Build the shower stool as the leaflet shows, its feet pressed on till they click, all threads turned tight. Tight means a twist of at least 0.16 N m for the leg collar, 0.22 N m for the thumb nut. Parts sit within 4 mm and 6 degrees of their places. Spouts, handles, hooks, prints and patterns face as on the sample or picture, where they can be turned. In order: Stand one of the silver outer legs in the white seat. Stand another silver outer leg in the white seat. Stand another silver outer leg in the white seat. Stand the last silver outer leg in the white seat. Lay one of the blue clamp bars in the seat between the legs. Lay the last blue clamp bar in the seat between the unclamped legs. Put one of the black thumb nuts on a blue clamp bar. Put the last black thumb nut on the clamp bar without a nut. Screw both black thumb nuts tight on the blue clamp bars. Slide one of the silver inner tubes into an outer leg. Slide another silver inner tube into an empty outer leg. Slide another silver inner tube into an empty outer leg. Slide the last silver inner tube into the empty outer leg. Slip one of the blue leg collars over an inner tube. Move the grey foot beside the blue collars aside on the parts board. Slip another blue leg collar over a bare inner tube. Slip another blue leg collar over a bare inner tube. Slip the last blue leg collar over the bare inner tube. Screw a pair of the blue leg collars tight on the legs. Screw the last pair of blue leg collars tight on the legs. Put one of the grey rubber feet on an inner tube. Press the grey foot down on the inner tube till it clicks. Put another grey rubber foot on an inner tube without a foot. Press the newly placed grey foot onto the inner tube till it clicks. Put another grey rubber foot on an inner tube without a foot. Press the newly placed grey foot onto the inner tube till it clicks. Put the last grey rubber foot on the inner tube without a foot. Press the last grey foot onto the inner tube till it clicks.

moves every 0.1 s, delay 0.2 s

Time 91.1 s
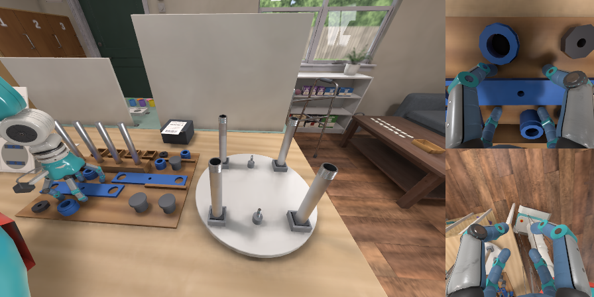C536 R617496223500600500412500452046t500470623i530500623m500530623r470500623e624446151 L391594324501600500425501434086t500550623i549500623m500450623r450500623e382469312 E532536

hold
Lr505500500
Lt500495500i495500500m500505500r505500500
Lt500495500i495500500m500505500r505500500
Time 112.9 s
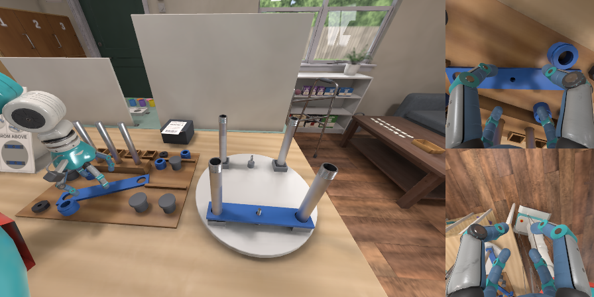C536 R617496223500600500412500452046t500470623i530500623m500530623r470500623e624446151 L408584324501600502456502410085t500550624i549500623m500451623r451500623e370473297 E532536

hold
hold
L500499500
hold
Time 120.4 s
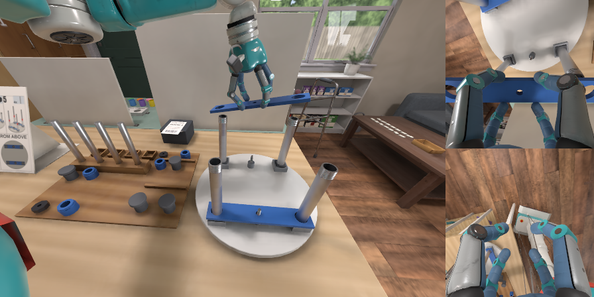C536 R617496223500600500412500452046t500470623i530500623m500530623r470500623e624446151 L523532346525597503414523455057t500536623i536500622m500465623r465500623e440487333 E532536

L507494512497488512500
L506494509498490510500
L504495506499493507500
L502496503499496504500
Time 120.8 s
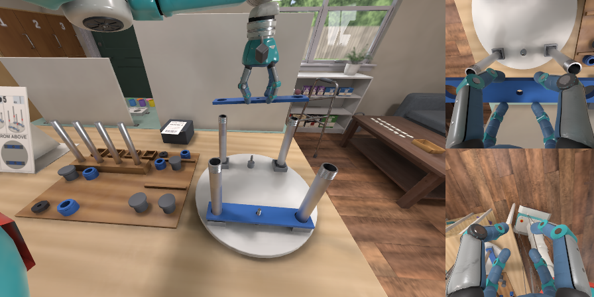C536 R617496223500600500412500452046t500470623i530500623m500530623r470500623e624446151 L526531352508600501420507440057t500536623i536500622m500465623r465500623e452483332 E532536

hold
hold
L499499499501500500500
hold
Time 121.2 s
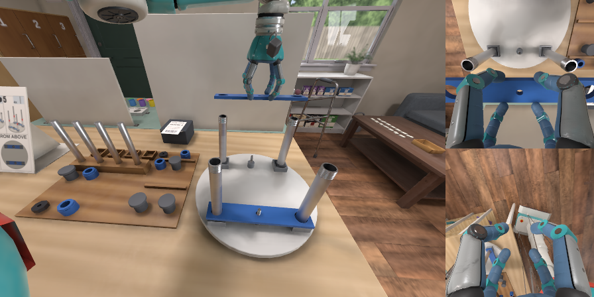C536 R617496223500600500412500452046t500470623i530500623m500530623r470500623e624446151 L527530354500600499424500435057t500536623i536500622m500465623r465500623e458481331 E532536

L499500498501500500500
L499506494504500500500
L499512489507500499500
L499516487509501499500e490515499
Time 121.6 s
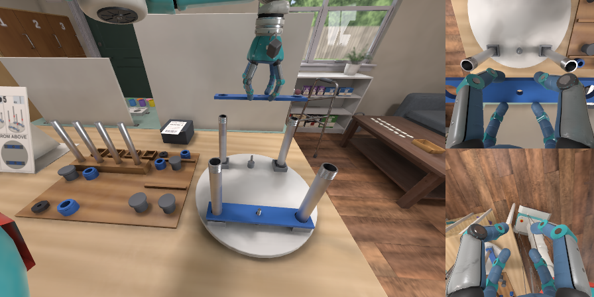C536 R617496223500600500412500452046t500470623i530500623m500530623r470500623e624446151 L527531354500600501424501435057t500536623i536500622m500465623r465500623e458481331 E532536

L499517488509501499500e493514499
L500515491506500500500
L500512496
L500506498500500500500
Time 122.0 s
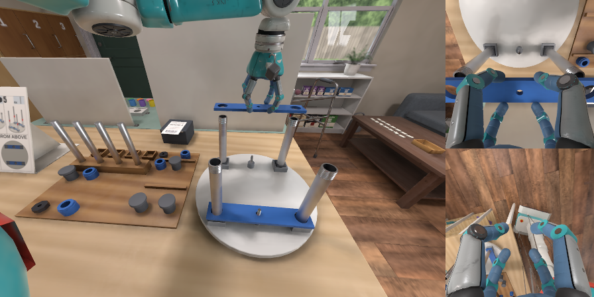C536 R617496223500600500412500452046t500470623i530500623m500530623r470500623e624446151 L526538349501599512424509436057t500536623i536500622m500465623r465500623e454486331 E532536

hold
hold
hold
hold
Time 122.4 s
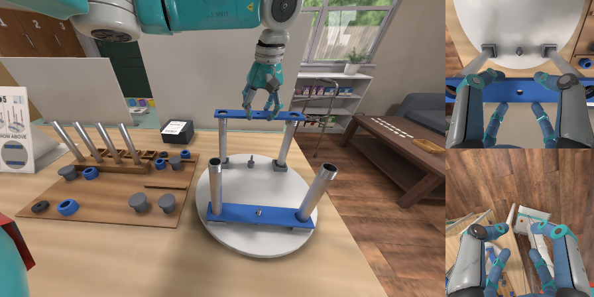C536 R617496223500600500412500452046t500470623i530500623m500530623r470500623e624446151 L526541348501599514424510436057t500536623i536500622m500465623r465500623e454488331 E532536

hold
L499498499
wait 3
L500500499
L500502499
L500503499
L499504499
L499504500
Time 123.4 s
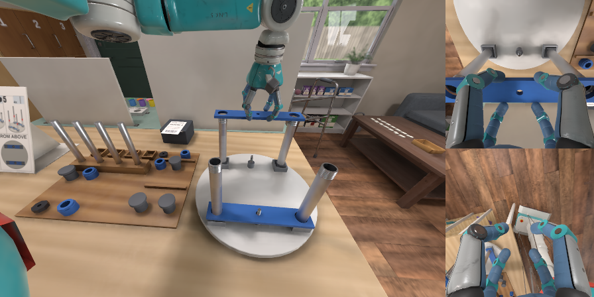C536 R617496223500600500412500452046t500470623i530500623m500530623r470500623e624446151 L526542348501599514424510436057t500536623i536500622m500465623r465500623e454488331 E532536

L499504500
L500502499
L500500499
hold
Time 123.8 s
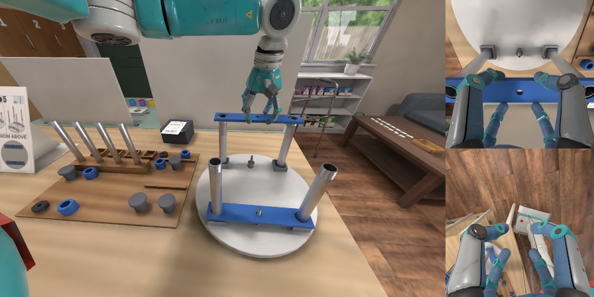C536 R617496223500600500412500452046t500470623i530500623m500530623r470500623e624446151 L526544348501599514424510436057t500536623i536500622m500465623r465500623e454489330 E532536

hold
L499505499
L499513499
L499522500
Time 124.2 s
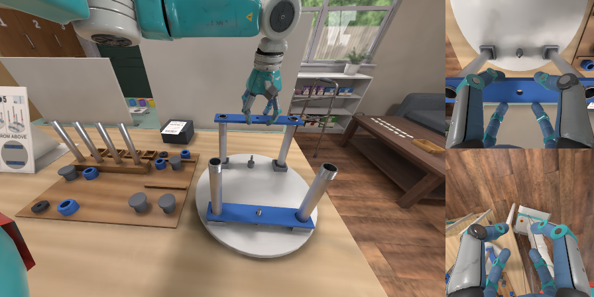C536 R617496223500600500412500452046t500470623i530500623m500530623r470500623e624446151 L526545348501599514424510436057t500536623i536500622m500465623r465500623e454489330 E532536

L500525500
L500522499
L500515499
L499507500
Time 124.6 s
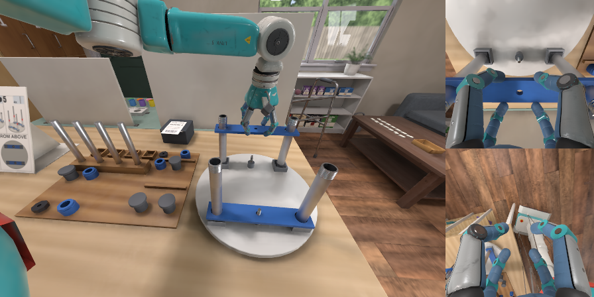C536 R617496223500600500412500452046t500470623i530500623m500530623r470500623e624446151 L526556348501599514424510436057t500536623i536500622m500465623r465500623e455494329 E532536

hold
L500498499
L500498499
L500500499
L500508499
L500518499
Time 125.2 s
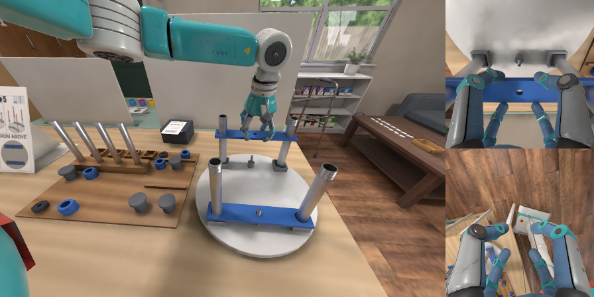C536 R617496223500600500412500452046t500470623i530500623m500530623r470500623e624446151 L526558348501599514424510436057t500536623i536500622m500465623r465500623e455495328 E532536

L500530499
L500536499e506522489
L500532499501499500500e506519490
L500522499
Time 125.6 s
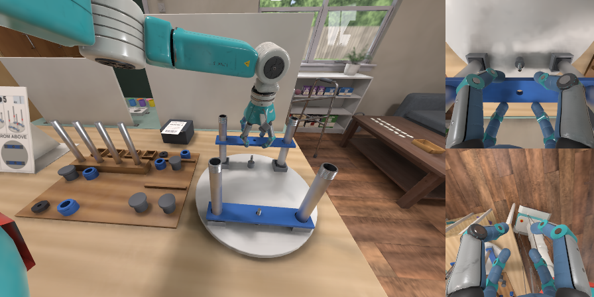C536 R617496223500600500412500452046t500470623i530500623m500530623r470500623e624446151 L527566348501599514424510436057t500536623i536500622m500465623r465500623e456499327 E532536

L500510499
L499503499
hold
hold
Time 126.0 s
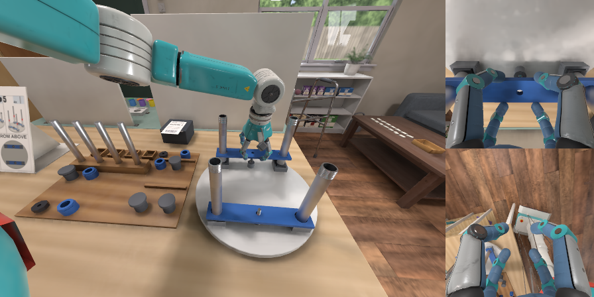C536 R617496223500600500412500452046t500470623i530500623m500530623r470500623e624446151 L527576348501599514424510435057t500536623i536500622m500465623r465500623e458504324 E532536

hold
L500500500
L500502500
L499504499
L499504499
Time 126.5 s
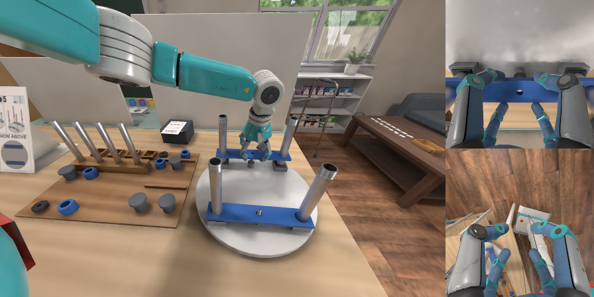C536 R617496223500600500412500452046t500470623i530500623m500530623r470500623e624446151 L527577348501599515424510435057t500536623i536500622m500465623r465500623e458505323 E532536

L500504499
L500504500
L500504500
L499504499
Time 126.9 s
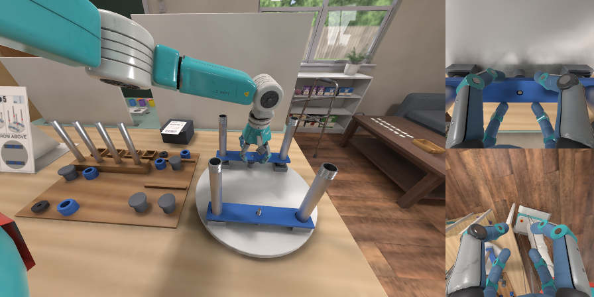C536 R617496223500600500412500452046t500470623i530500623m500530623r470500623e624446151 L527580348501599515424510435057t500536623i536500622m500465623r465500623e459506322 E532536

L499504499
L500504499
L500504499
L500504499
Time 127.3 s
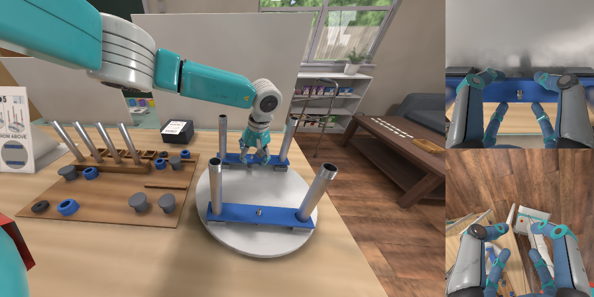C536 R617496223500600500412500452046t500470623i530500623m500530623r470500623e624446151 L527582348501599515424510435057t500536623i536500622m500465623r465500623e459506322 E532536

L499504500
L500498499
L499498499
hold
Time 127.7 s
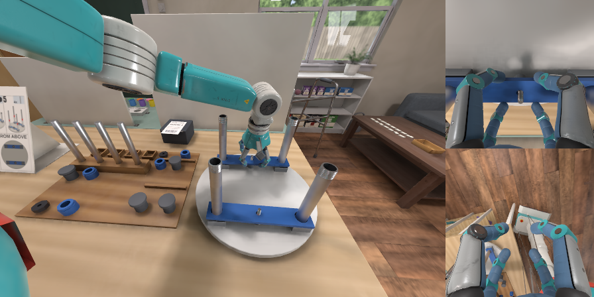C536 R617496223500600500412500452046t500470623i530500623m500530623r470500623e624446151 L527583348501599515424511435057t500536622i536500622m500465623r465500623e460507322 E532536

L499499500
hold
hold
L500499500500501501500t500485496i479500494m500521493r521500493
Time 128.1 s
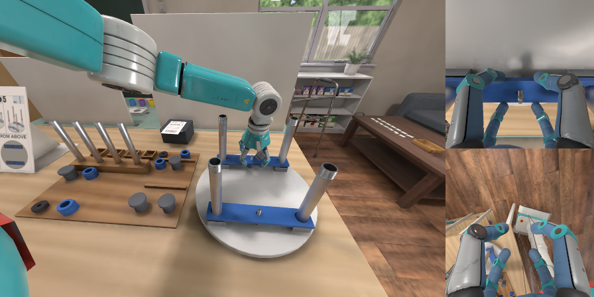C536 R617496223500600500412500452046t500470623i530500623m500530623r470500623e624446151 L527583348501599515424511435057t500536622i536500622m500465623r465500623e460507322 E532536

L500499500500502501500t500493499i490500498m500510498r510500498
L500499499500502500500t500501500i501500500m500499500r499500500
L499497499500502500500t500502500i502500500m500498500r498500500
L499489498500500500500t500502500i503500500m500497500r496500500
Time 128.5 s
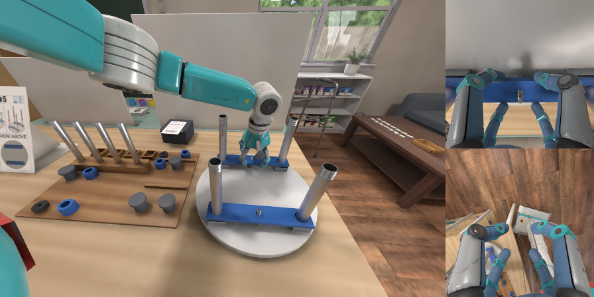C536 R617496223500600500412500452046t500470623i530500623m500530623r470500623e624446151 L527583348501599515424510436057t500536623i536500622m500465623r465500623e460507321 E532536

L499477499500498500500t500503500i503500500m500496500r496500500
L498465504500496500500t500507500i506500500m500492500r492500500
L496458513500494500500
L493456523500492499500i505500500
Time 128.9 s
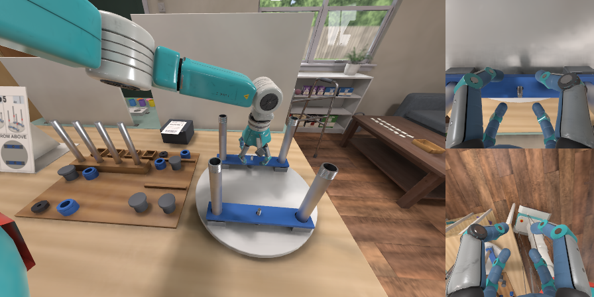C536 R617496223500600500412500452046t500470623i530500623m500530623r470500623e624446151 L526577348501599514424510436064t500539623i540500622m500462623r461500623e458503324 E532536

L490456531499490499500m500497500r497500500
L485458534499489499500
L480463535499487499500
L479475534499485499500
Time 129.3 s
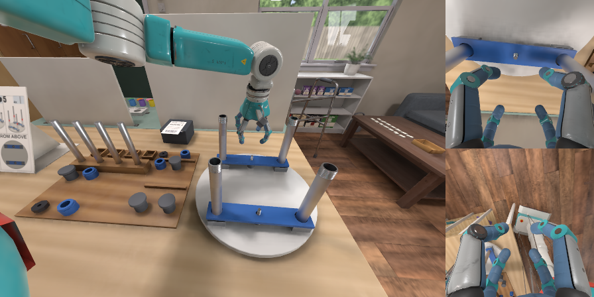C536 R617496223500600500412500452046t500470623i530500623m500530623r470500623e624446151 L524561357500599514432510428075t500545623i545500622m500456623r456500623e455496328 E532536

L481486533499483499500
L480496528499481499500
L478500523499481499500
L474504517499481499500e489505500
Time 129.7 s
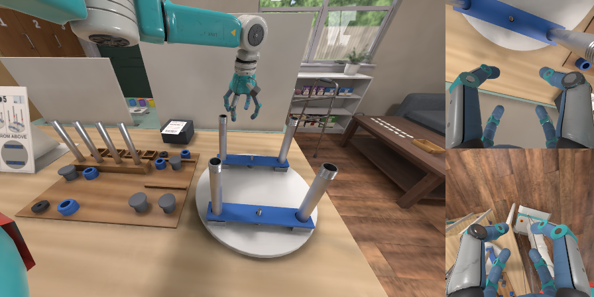C536 R617496223500600500412500452046t500470623i530500623m500530623r470500623e624446151 L515550372499599512449510415076t500545623i545500622m500455623r455500623e453489331 E532536

L471506512499481499500e483507500
L468508507499480499500e476508500
L468508502500481498500
L466509498500481499500
